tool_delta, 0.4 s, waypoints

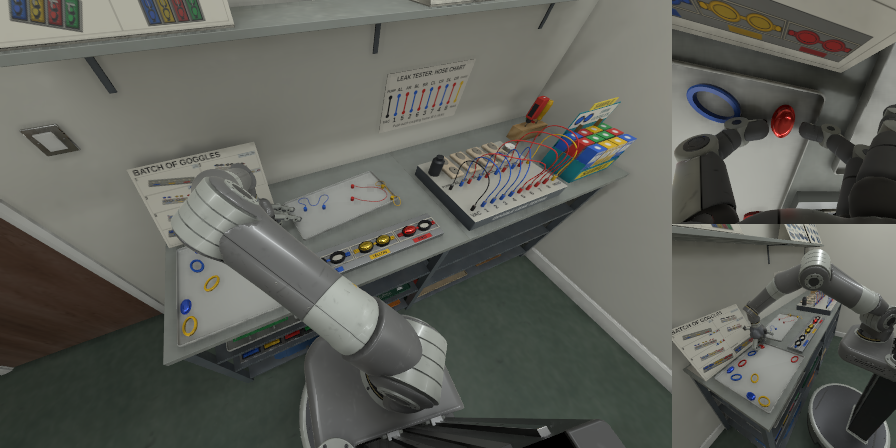R -265 757 566, 10 99 6, 83 -12 54, 37, tips 0 -31 158, 30 125 157, 0 29 160, -30 124 157. Base. Camera 1593, 0 78 62, 100 0 0

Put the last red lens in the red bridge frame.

R500500504500500500501t500500500i500500500m500500500r500500500 B500500500
